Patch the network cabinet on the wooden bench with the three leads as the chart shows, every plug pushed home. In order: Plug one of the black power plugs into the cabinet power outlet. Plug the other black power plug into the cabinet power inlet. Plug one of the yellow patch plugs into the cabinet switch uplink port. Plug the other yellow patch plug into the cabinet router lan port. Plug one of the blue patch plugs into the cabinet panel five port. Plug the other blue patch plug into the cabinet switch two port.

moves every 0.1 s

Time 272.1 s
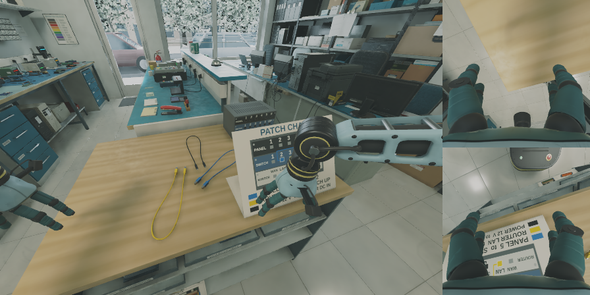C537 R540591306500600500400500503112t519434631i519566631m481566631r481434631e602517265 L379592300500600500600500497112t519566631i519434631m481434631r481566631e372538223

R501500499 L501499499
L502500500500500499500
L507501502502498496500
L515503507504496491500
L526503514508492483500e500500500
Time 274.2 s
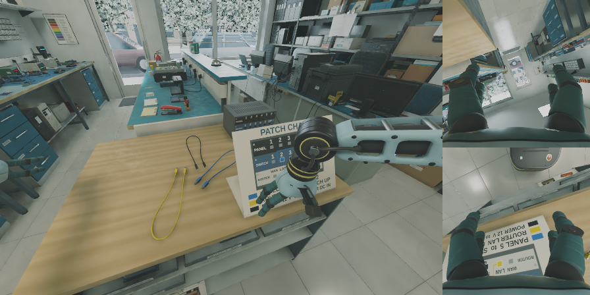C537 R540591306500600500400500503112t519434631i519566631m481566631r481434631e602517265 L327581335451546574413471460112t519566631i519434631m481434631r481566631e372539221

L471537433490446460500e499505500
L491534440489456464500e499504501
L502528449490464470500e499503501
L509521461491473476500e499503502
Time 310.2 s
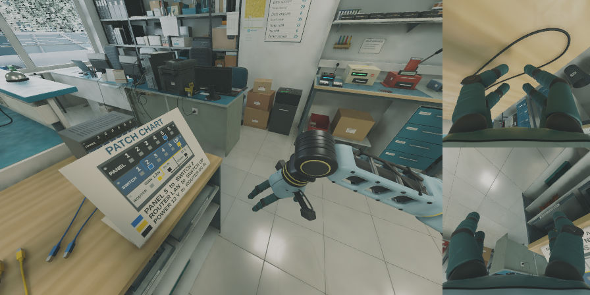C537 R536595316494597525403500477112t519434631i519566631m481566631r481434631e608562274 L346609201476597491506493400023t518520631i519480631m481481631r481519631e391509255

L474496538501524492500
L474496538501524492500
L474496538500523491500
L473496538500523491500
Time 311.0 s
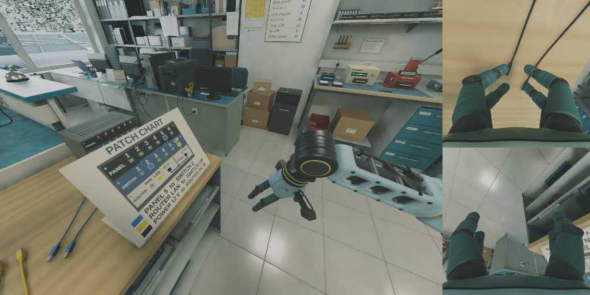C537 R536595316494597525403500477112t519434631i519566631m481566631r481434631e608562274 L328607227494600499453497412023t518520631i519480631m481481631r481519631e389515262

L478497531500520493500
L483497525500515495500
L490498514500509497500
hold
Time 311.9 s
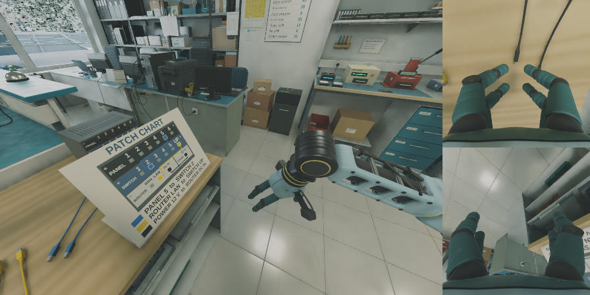C537 R537595316494597525403500477112t519434631i519566631m481566631r481434631e608562274 L323606235500600499439500421023t518520631i519480631m481481631r481519631e387518261

B485504513
B470507528
B457510540
B448512548
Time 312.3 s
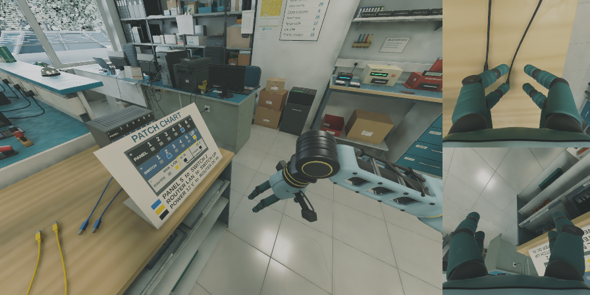C537 R536595315494597525403500477112t519434631i519566631m481566631r481434631e610562273 L323606234500600499439500421023t518520631i519480631m481481631r481519631e388518264

L500500497501500500500 B444513551
B446512550
B453510543
B466507532
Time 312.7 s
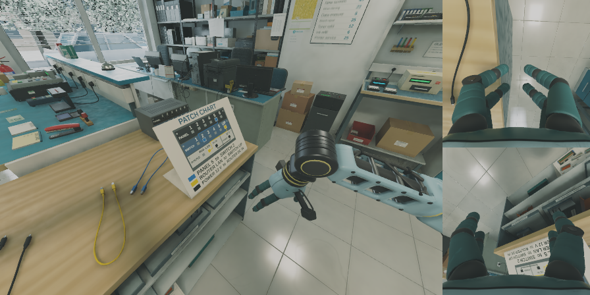C537 R537595317494597525403500477112t519434631i519566631m481566631r481434631e610562275 L324607235501600500439501421023t518520631i519480631m481481631r481519631e389518266

B482504517
B493506511
B495516518
B490529535
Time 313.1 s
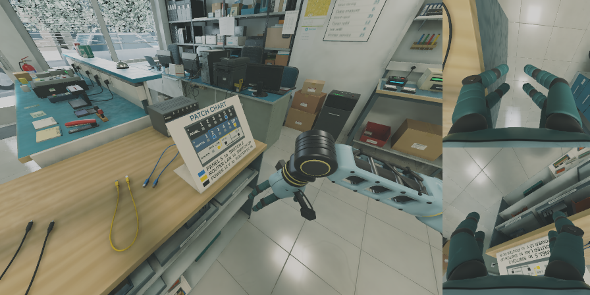C537 R536596316493597525403499477112t519434631i519566631m481566631r481434631e607562271 L322605235499600499439499421023t518520631i519480631m481481631r481519631e386518262

B485541550
B481548559
B481548559
B483542552
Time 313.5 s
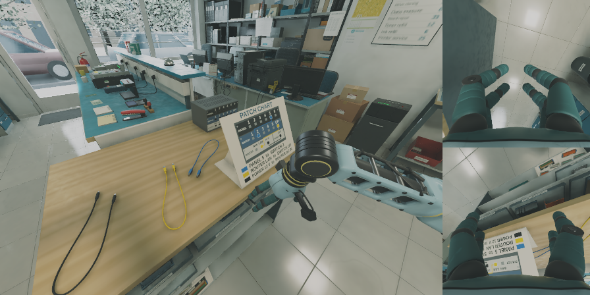C537 R537594316495597525403501477112t519434631i519566631m481566631r481434631e613562273 L324607235501600500439501421023t518520631i519480631m481481631r481519631e392518264

B488532539
B494517522
hold
hold
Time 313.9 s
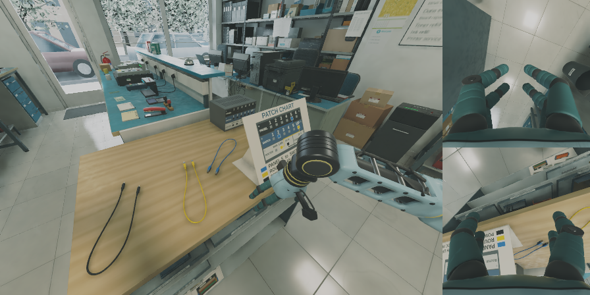C537 R538595316494597525403500477112t519434631i519566631m481566631r481434631e609562273 L324606235500600500439500421023t518520631i519480631m481481631r481519631e388517262

hold
hold
hold
hold
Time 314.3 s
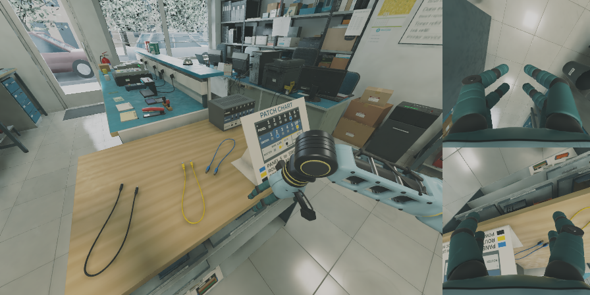C537 R537595316494597525403500477112t519434631i519566631m481566631r481434631e608562274 L323607235500600500439500421023t518520631i519480631m481481631r481519631e387518261

hold
hold
hold
hold
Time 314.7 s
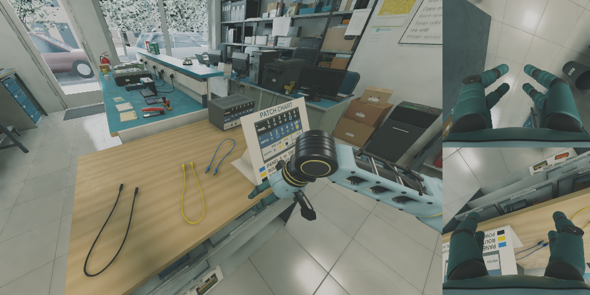C537 R536595316494597525403500477112t519434631i519566631m481566631r481434631e608562274 L323606235500600500439500421023t518520631i519480631m481481631r481519631e386518261

hold
L501500501
L500502510503502500500
L499506526507505500500
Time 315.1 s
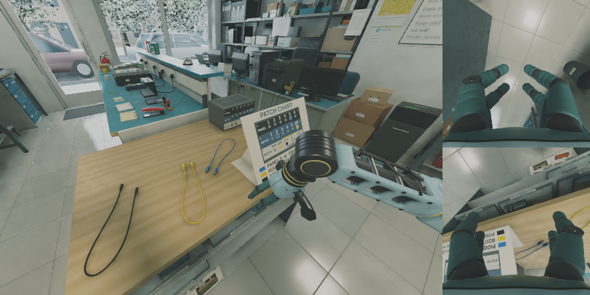C537 R537595316494597525403500477112t519434631i519566631m481566631r481434631e608562274 L323607237500600501438501422023t518520631i519480631m481481631r481519631e387518261

L498510548512509500500e499496492
L499514571519511500500e497494486
L502518586525509500500e493495478
L509524593531502499500e488499470
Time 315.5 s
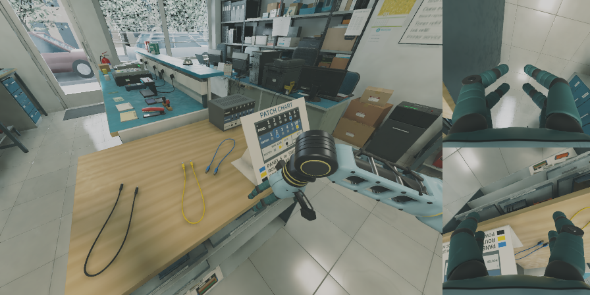C537 R536595316494597525403500477112t519434631i519566631m481566631r481434631e608562274 L323612260502598522430517431023t518520631i519480631m481481631r481519631e386517258

L516525598536495497500e483505463
L524519608540490494500e480511458
L530506617541487492500e479517456
L531496610536485495500e481520456
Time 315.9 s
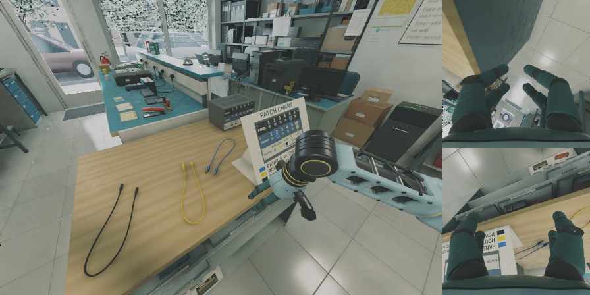C537 R537595316494597525403500477112t519434631i519566631m481566631r481434631e608562274 L330618297504579561439550438023t518520631i519480631m481481631r481519631e380519246

L530491593528484501500e484521458
L529487575519484506500e486523460
L518481555510480509500
L503479531501475509500
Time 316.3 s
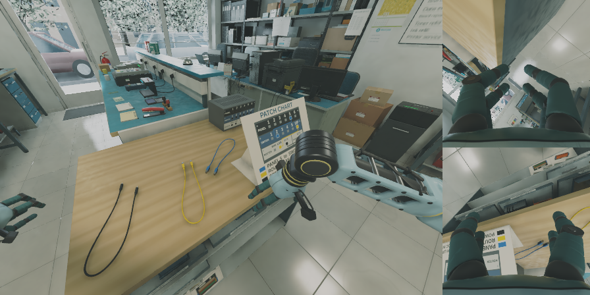C537 R537595316494597525403500477112t519434631i519566631m481566631r481434631e608562274 L337614322485565575448559438023t518520631i519480631m481480631r481519631e375526233

L493481506492472507500e494521469
L490482491483476506500e494523474
L493479485477484506500e494524481
L498475484473494505500e494523489
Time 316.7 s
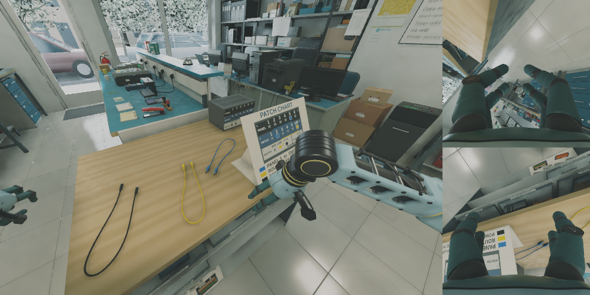C537 R536595316494597525403500477112t519434631i519566631m481566631r481434631e608562274 L333608320462574555462542418023t518520631i519480631m481480631r481519631e373533224

L506471483471501502500e495521494
L513467483472507499500e495520498
L518462486474512497500e495519503
L519458489478516498500e495517507
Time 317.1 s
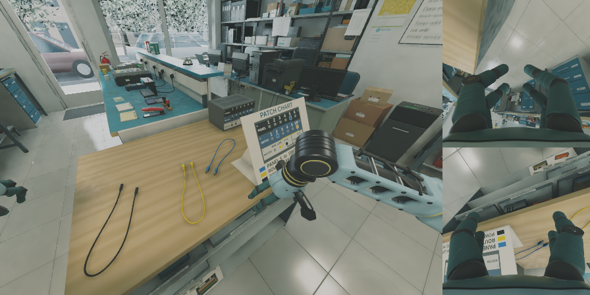C537 R537595316494597525403500477112t519434631i519566631m481566631r481434631e608562274 L337597315466588533455516412023t518520631i519480631m481480631r481519631e372539221

L518457491482517499500e496514508
L516460491485516499500e497511507
L514466491488514499500e497510508
L510473492491511499500
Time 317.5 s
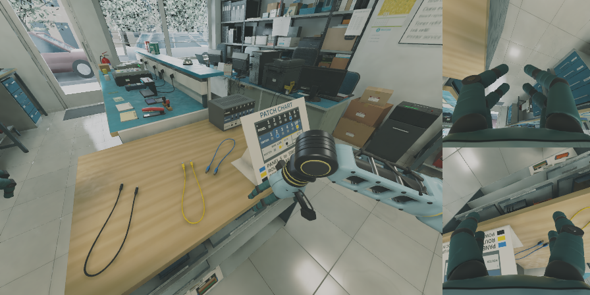C537 R536595316494597525403500477112t519434631i519566631m481566631r481434631e608562274 L342585312472593524440503420023t518520631i519480631m481480631r481519631e371543223

L507482494494508499500
hold
L503496497
hold
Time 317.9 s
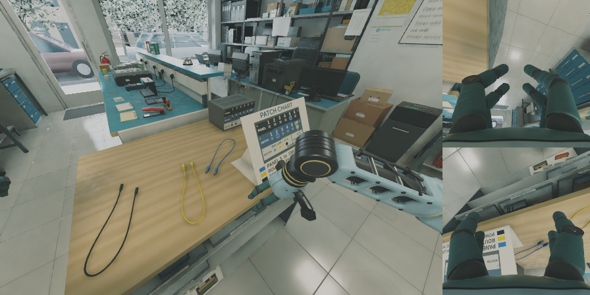C537 R536595316494597525403500477112t519434631i519566631m481566631r481434631e608562274 L343581311474594522436500423023t518520631i519480631m481480631r481519631e370544224

hold
L501499499
hold
Lt500501501i500499501m500499501r500501500
Lt500510503i500490503m500490503r500511503
Lt500527504i500473504m500473504r500527504
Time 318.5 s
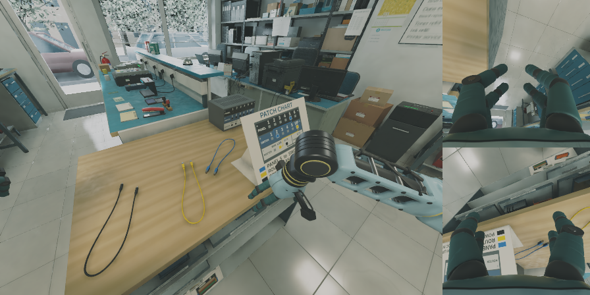C537 R537595316494597525403500477112t519434631i519566631m481566631r481434631e608562274 L343581311474594522436500423032t518525633i519476633m481476633r481524633e370544224

Lt500539501i500461501m500461501r500540501
Lt500535498i500462498m500462498r500538498
Lt501523496i500474496m500474496r500526496
hold
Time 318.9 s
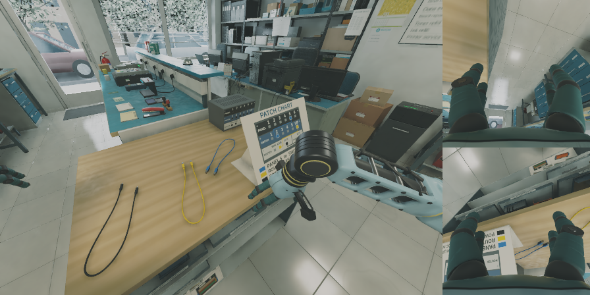C537 R537595316494597525403500477112t519434631i519566631m481566631r481434631e608562274 L343581311474594522436500423110t518564632i519437632m481437633r481563633e370544224

hold
Lr500502499
R498500499500500501500t500509500i500491500m500491500r500509500 L503500500t500491500i500509500m500508500r500491500
R491500500500500502500t500512500i500488500m500488500r500512500 L507502503499502499500t500488500i500512500m500511500r500488500
R480501502499500505500t500511500i500488500m500488500r500512500 L515507508498504499500t500489500m500511500
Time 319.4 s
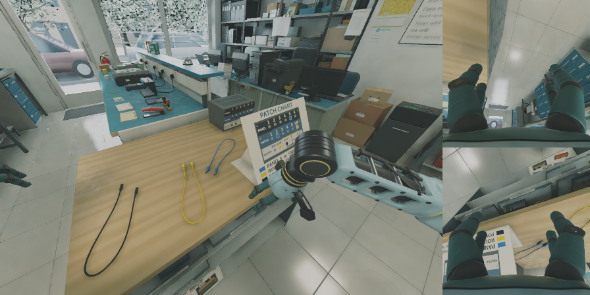C537 R535595316493597525403499477103t519441632i519560632m481560632r481440632e607562274 L343582311474594522436500423101t519558632i519441632m481440632r481559632e370544225

R463503505498501509500t500511500i500489500m500489500r500511500 L526513515497508497500t500490499i500510499m500510499r500491499
R448505508497501512500t500511500i500489500m500489500r500511500 L536519522496510496500t500489499i500510499m500510499r500491499
R438505509497501514500t500511500i500489500m500489500r500511500 L543523526496512495500t500489496i500511498m500510499r500490499
R433505509497501516500t500511500i500489500m500489500r500511500 L545525528495513495500t500487488i500511491m500511492r500489493
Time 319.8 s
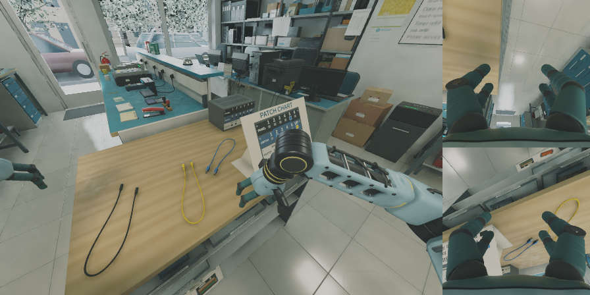C537 R520596319483596522403488478077t519454631i519547632m481547632r481453632e599565282 L354587317480596520429499430076t519545630i519453631m481452631r481548631e369547231

R431505509498501517500t500511500i500489500m500489500r500511500 L546525528495513495500t500483482i500514485m500513486r500488487
R431505509498501517500t500511500i500489500m500489500r500511500 L547525528495513496500t500486484i500516483m500516482r500484482
R431505509498501517500t500512500i500489500m500489500r500511500 L547525529495513496500t500490489i500513486m500513485r500486485
R431505509498501517500t500512500i500489500m500489500r500511500 L547525529495513496500t500492494i500510490m500510489r500489489
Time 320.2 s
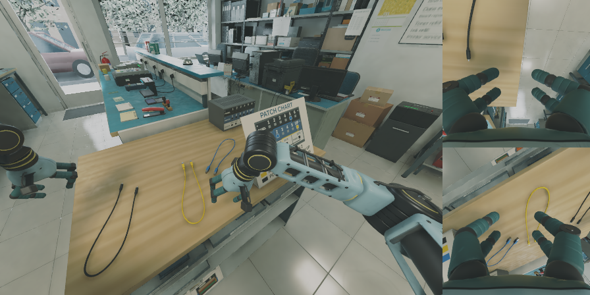C537 R497598322466592519407470480052t519468631i519535632m481535632r481465632e585570289 L369596327487598516419499441041t519528612i519470615m481469615r481531616e370553242

R431505509499501517500t500513500i500488500m500488500r500512500e459513512 L547525529494513496500t500492497i500508494m500509494r500491493
R431506509499501517500t500506499i500488499m500488499r500513499e458512510 L548525529494513496500t500497499i500508497m500509497r500492496
R431505508500501518500t500505499i500494499m500494499r500506499 L548525529494513496500t500497500i500503499m500503499r500498498
R431506509500501518500i500494500m500494500r500506500 L548525529495514496500t500498500i500504499m500504499r500496499
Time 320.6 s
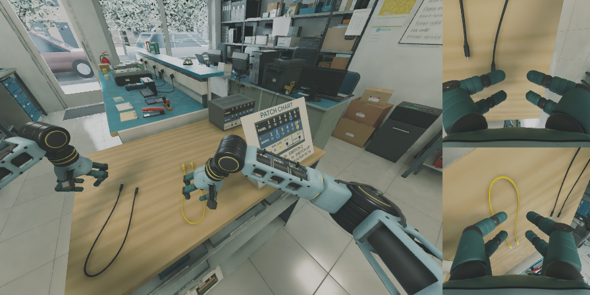C537 R474600326451585517413453482028t519478631i519523631m481523631r481478631e571574293 L385605337494599510411499454027t519522609i519478610m481478610r481522610e374562256

R431505508500501518500t500508498i500491497m500491497r500509497 L548525529494514497500t500497499i500504498m500504498r500496498e524518544
R432505509500501517500t500501500i500498500m500498500r500502500 L547524528494513498500t500499500i500502500m500502500r500497500
R434505508500501517500t500508498i500487496m500487496r500513496 L546523528494512498500i500501500m500501500
R440505507501501515500t500497501i500502501m500502501r500498501 L541521525495511498500
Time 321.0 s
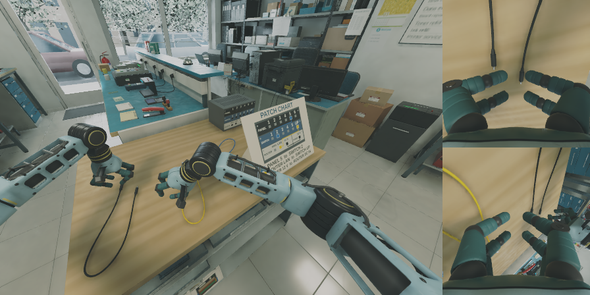C537 R453602328437576517422440483019t519483630i519518630m481518630r481483630e556578293 L398613345498600504406499467022t519519609i519481609m481481609r481520609e383568271

R453503505501501513500 L533517519497509498500
R469502503501501509500 L522511512498506499500
R485500501 L512505505
hold
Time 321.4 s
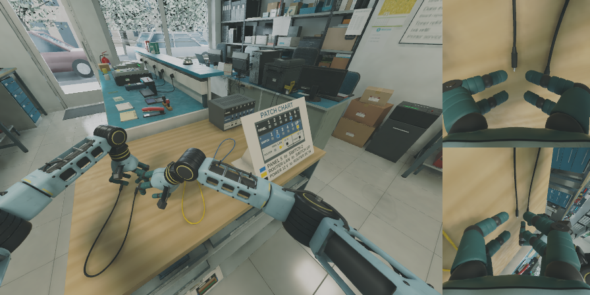C537 R437603331428567517431430484022t519481631i519519631m481519631r481482631e546580292 L409618352500600499403500477023t519520609i519481609m481480609r481520609e389570278

R499499500
hold
hold
L501504500
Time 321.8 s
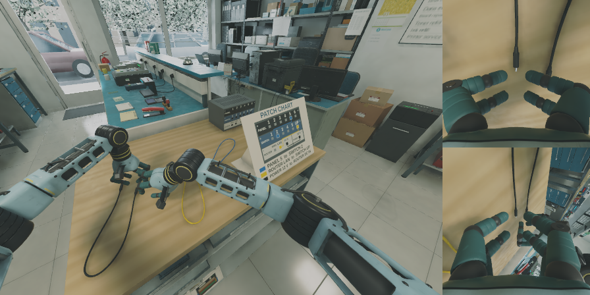C537 R436603331428567518431429484023t519480631i519519631m481519631r481481631e546581292 L409619352500600499403500477023t519520609i519481609m481480609r481520609e390570278

L501509500501501500500
L501515500
L501518500
L501518500
